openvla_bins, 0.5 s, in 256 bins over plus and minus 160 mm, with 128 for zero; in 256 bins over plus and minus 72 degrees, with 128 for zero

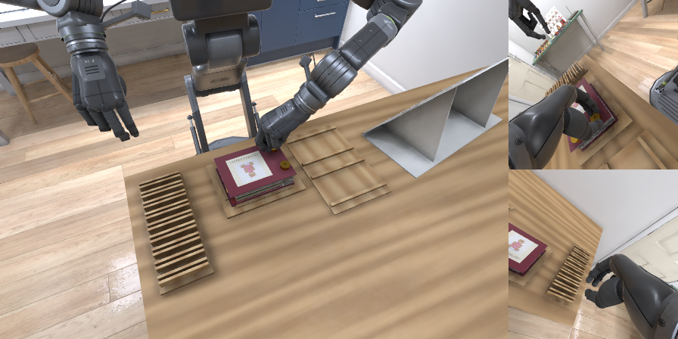R -244 -81 519, 0 62 79, 32 74 -59, 10, tips 15 34 124, 24 59 125, 7 59 125, -10 40 66, -22 39 60. L 50 -64 681, -2 62 79, 97 -16 15, 13, tips 18 -33 124, 22 -60 124, 6 -62 124, -10 -42 56, -22 -42 51. Base. Camera 556, 0 -62 -79

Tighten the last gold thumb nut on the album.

128 128 128 128 128 128 26 128 128 128 128 128 128 128 128 128 128 128 128 128 128 128 128 128 128 128 138 140 1 126 128 128 129 127 128 128 128 128 128 128 128 128 128 128 128 128 128
